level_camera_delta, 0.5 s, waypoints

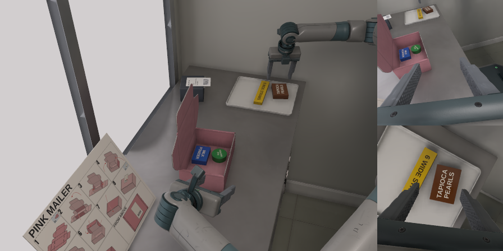R 379 939 1562, 0 95 31, 100 0 0, 85. L 47 804 765, 41 49 77, 88 0 -48, 80. Base. Camera 1051, -2 61 79, 100 4 0

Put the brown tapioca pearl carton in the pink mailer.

R519534521500508500500 L500500500500500500500 B500500500
